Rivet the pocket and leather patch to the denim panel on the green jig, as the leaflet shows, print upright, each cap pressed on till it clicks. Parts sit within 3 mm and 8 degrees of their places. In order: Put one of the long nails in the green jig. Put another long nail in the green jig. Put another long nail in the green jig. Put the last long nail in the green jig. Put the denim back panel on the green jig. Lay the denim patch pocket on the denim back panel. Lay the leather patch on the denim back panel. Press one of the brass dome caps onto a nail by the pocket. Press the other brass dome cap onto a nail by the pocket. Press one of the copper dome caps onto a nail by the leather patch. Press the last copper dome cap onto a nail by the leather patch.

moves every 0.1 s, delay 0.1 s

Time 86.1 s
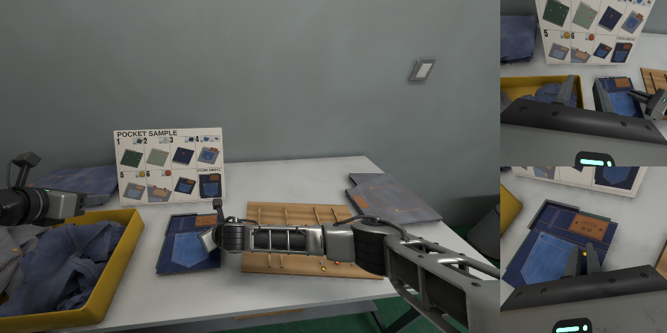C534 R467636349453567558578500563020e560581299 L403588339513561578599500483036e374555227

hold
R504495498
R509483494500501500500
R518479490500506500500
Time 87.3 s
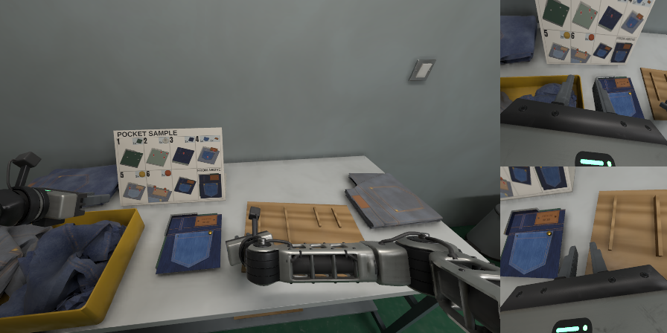C534 R498626334481567572597500525024e580584291 L403588339514561578599500483036e374555227

R544500480501519499500
R544501480500518499500
R544502480500518500500
R544502480500519500500
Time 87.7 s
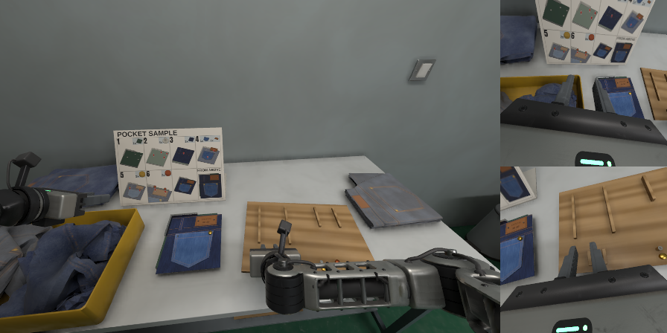C534 R517625325501567574600500498024e588586285 L403588339514561578599500483036e374555227

R543502480500519499500
R542502480500518499500
R541503480500517499500
R537503482500515500500
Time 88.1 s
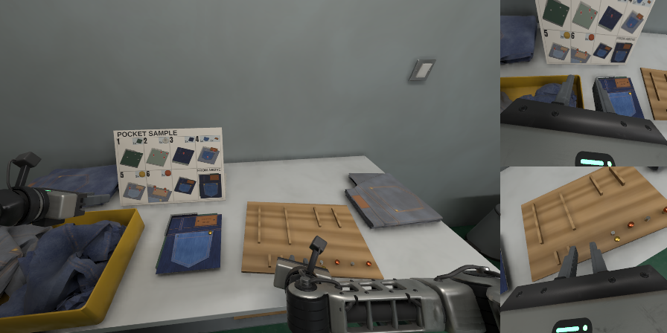C534 R536626316521567571596500471024e596586277 L403588339514561578599500483036e374555227

R530503486500513500500
R519502490500509499500
R508501496
hold
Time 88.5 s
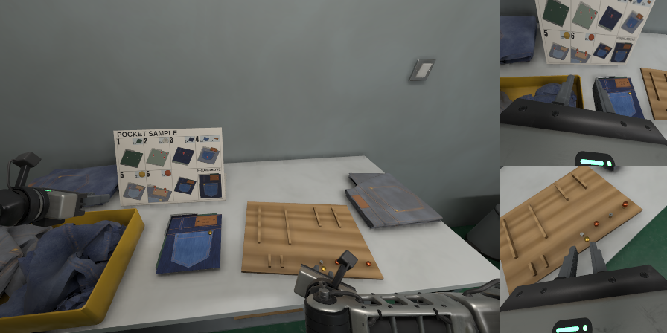C534 R549627310535567566588500453024e602585272 L403588339514561578599500483036e374555227

hold
hold
R505509509
R510517518
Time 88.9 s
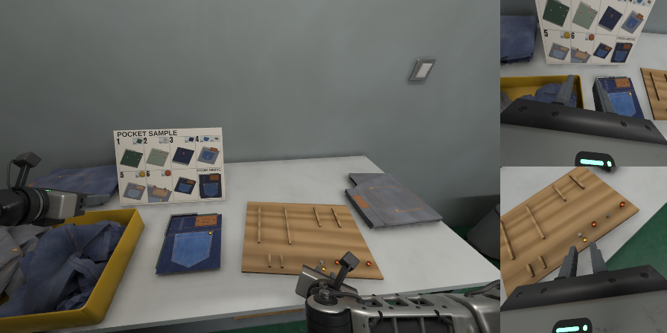C534 R549627310535567566588500453024e602585272 L403588339513561578599500483036e374555227

R512520520
R510519517
R507514513
R505510509
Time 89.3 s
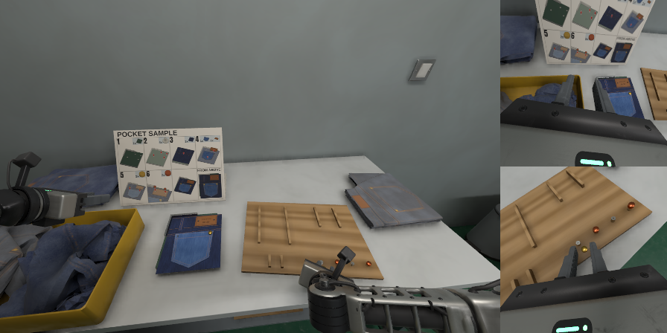C534 R554636318536567566588499453024e604583271 L403588339514561578599500483036e374555227

R502505505
hold
R500500500
hold
R500500499500500500486
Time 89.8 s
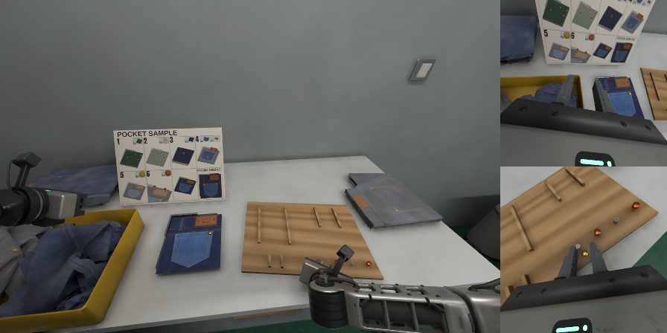C534 R555638320535567566588500453024e605583271 L403588339514561578599500483036e374555227

hold
hold
hold
R499498501
R495486501
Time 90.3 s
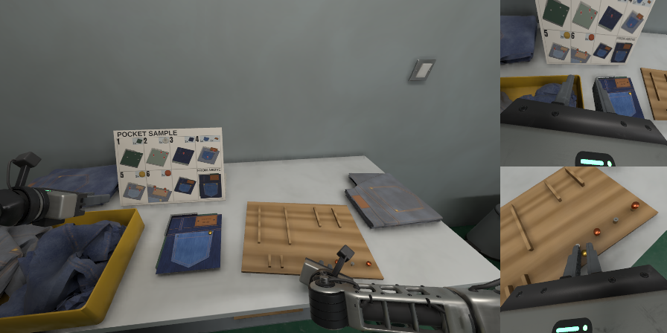C534 R555638320535567566588500453012e605583271 L403588339514561578599500483036e374555227

R489474502500499500500
R476478505500492500500
R464488508500485500500
R455492510500483500500
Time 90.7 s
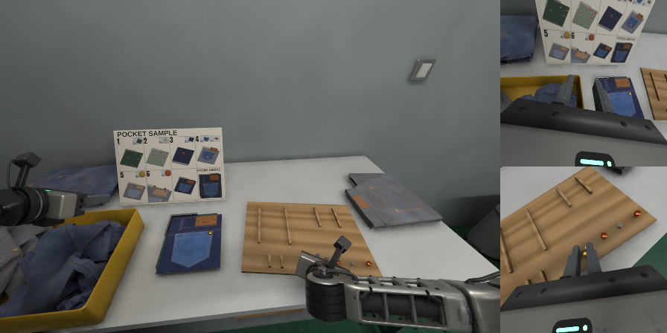C534 R549630321532567567591500458012e603583274 L403588339513561578599500483036e374555227

R451492510500482500500
R449493510500482501500
R449494510500482501500
R448495509500481500500
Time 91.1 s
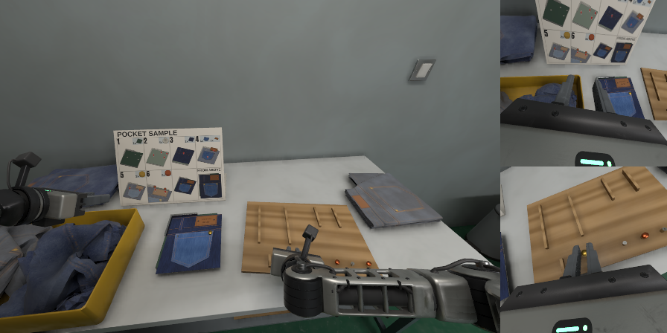C534 R529626326513567573599500483012e594586281 L403588339513561578599500483036e374555227

R448496509500481500500
R449496509500482500500
R449497509500482500500
R449499508500482501500
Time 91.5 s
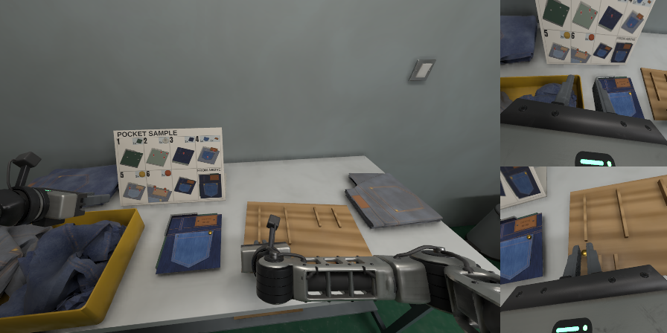C534 R506624330492567574599499511012e582587288 L403588339513561578599500483036e374555227

R449499508500482501500
R449499508500481501500
R449500507500481500500
R450501507500482500500
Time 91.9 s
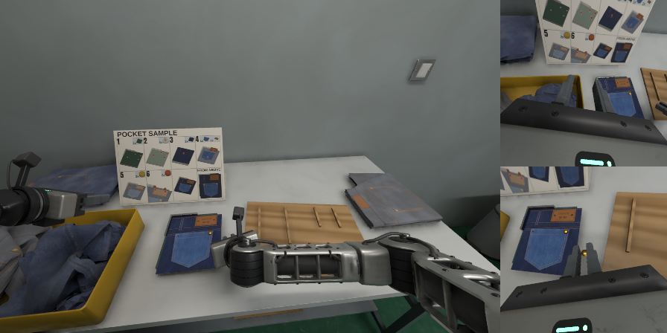C534 R483624334472567569592500538012e570585294 L403588339513561578599500483036e374555227

R450501507499482501500
R452501507499483501500
R456501506500484500500
R464501505500486500500
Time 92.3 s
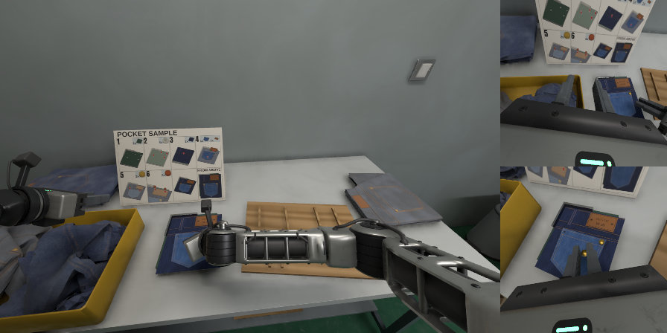C534 R461624337454567559579500562012e557581299 L403588339513561578599500483036e374555227

R473500504500490501500
R485500502500495501500
R495500500500498500500
hold
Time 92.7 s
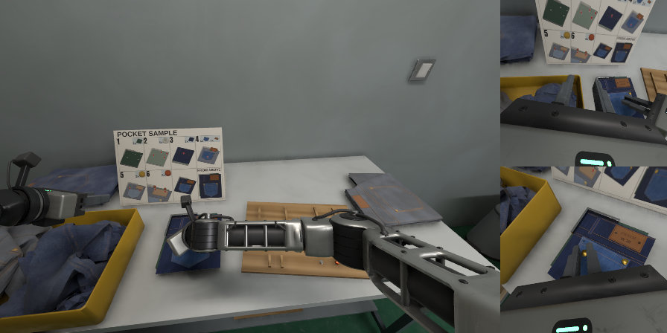C534 R448624339446567551568500573012e549578301 L403588339513561578599500483036e374555227

hold
R493508507
R485514514
R483516516
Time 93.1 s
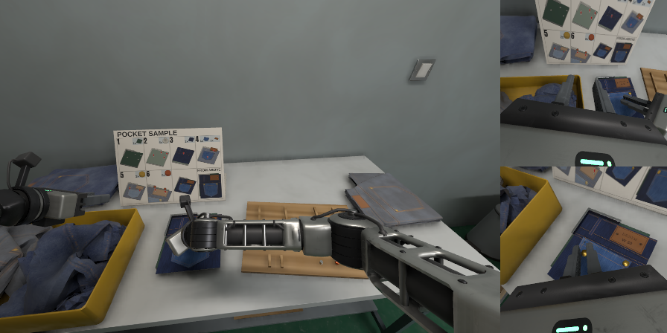C534 R447626340446567551568500573012e547578301 L403588339513561578599500483036e374555227

R485514514
R490512510
R495511505
R499509502
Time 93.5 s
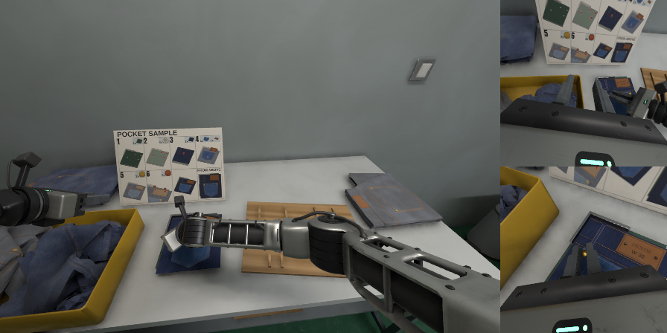C534 R440632346446567551568500573012e538578299 L403588339513561578599500483036e374555227

R500506500
R500504500
R500504500
hold
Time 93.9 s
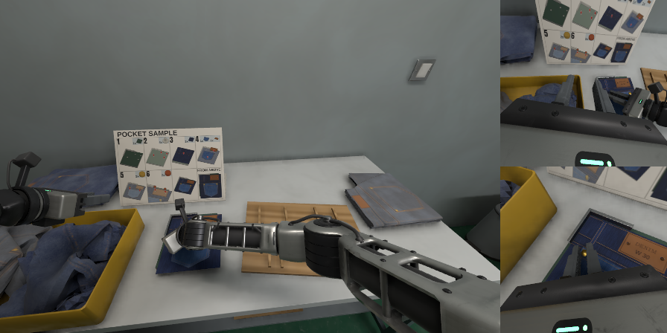C534 R440635346445567551568500573012e536579298 L403588339513561578599500483036e374555227

hold
hold
hold
R501503500499500500494
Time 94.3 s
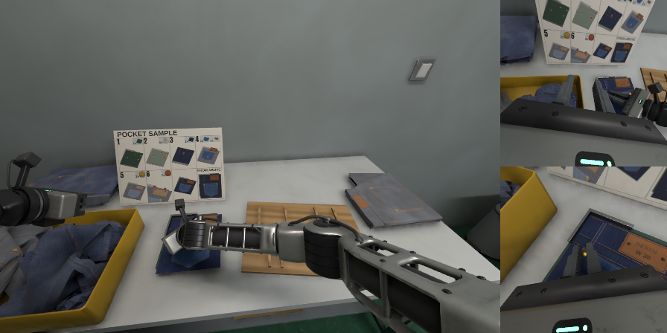C534 R440635346445566551568500573012e536579298 L403588339513561578599500483036e374555227

R501503500499500500494
R501503500500500499494
hold
R501504500
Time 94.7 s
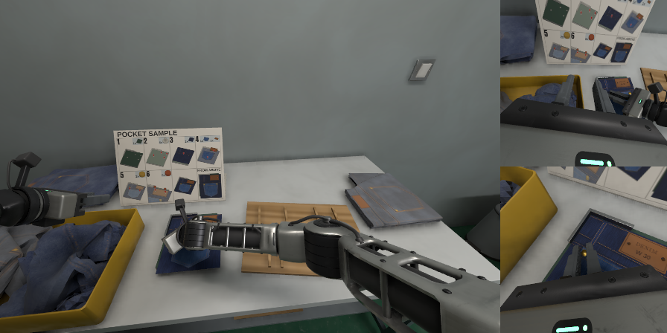C534 R440635346445566551568500574012e536579298 L403588339513561578599500483036e374555227

R501507500
R502510500
R502513499
R502515499
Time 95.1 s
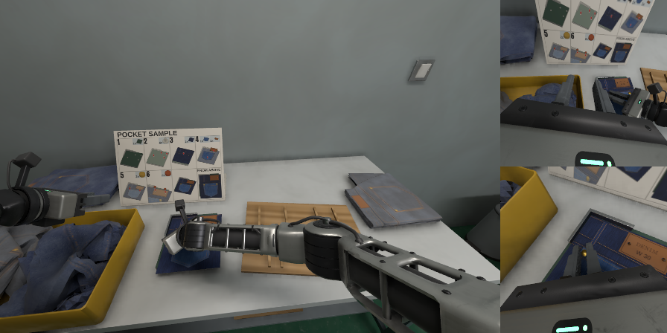C534 R440635346444565551568499574012e536579298 L403588339513561578599500483036e374555228

hold
R502513499
R502509500
R502507500
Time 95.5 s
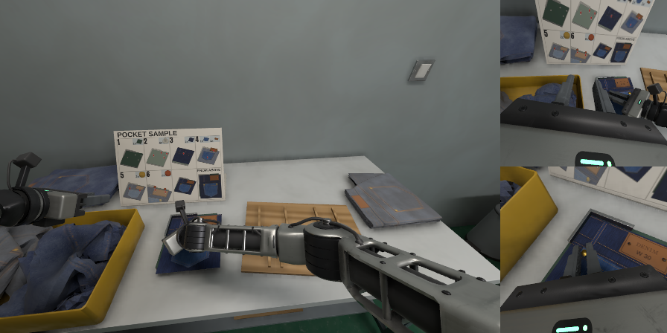C534 R439635346444565552568499574012e536580298 L403588339513561578599500483036e374555228

R501504500
R501503500
hold
hold
R501503500499500500513
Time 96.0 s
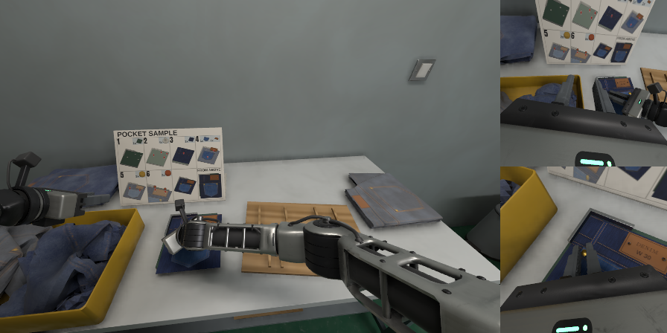C534 R440635346445566551568500574012e536579298 L403588339514561578599500483036e374555227

hold
hold
hold
R505495499
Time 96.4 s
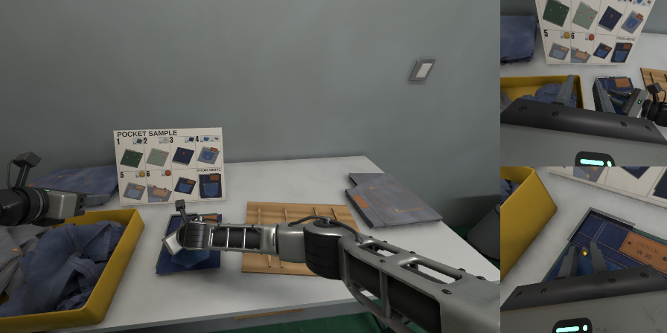C534 R440636346445566550568500574025e536579298 L403588339513561578599500483036e374555227

R511484495500501499500
R519479493500505500500
R530486492500511500500
R538493492500515500500
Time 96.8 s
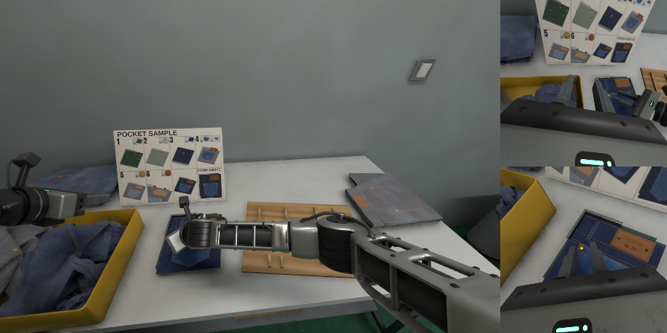C534 R446629344448567553572500570025e543579300 L403588339514561578599500483036e374555227

R543494491500517500500
R545494490500518500500
R546494490500518500500
R547495490500517500500
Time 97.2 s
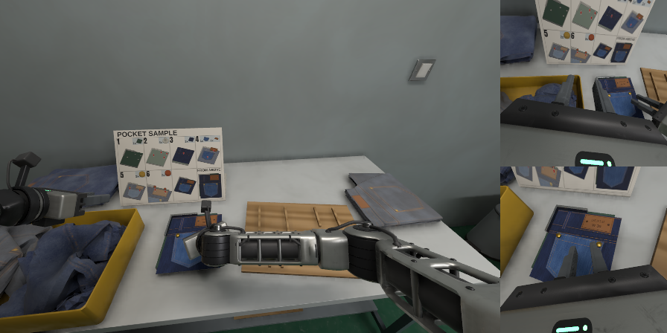C534 R465627339463567565587500550025e556583298 L403588339514561578599500483036e374555227

R547496490500517500500
R547497489500518500500
R547497489500518499500
R547498489500518499500
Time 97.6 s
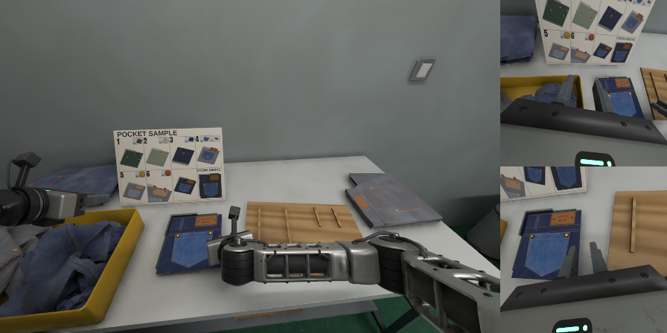C534 R486625334481567572597500526025e568586294 L403588339514561578599500483036e374555227

R547499489500518500500
R547499488500517500500
R547499488500517500500
R547500488500518500500
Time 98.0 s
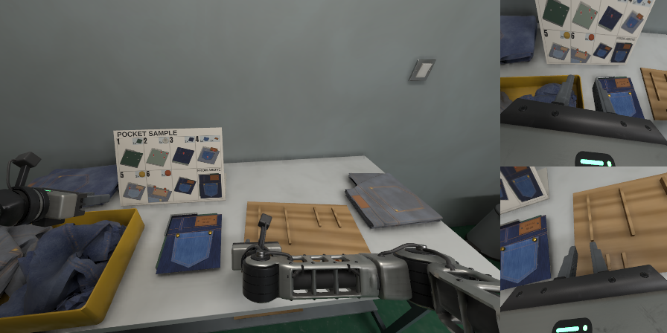C534 R507624329499567574600501500025e578588289 L403588339514561578599500483036e374555227

R547501488500518499500
R547501488500518499500
R547500487500518499500
R546501487500517500500
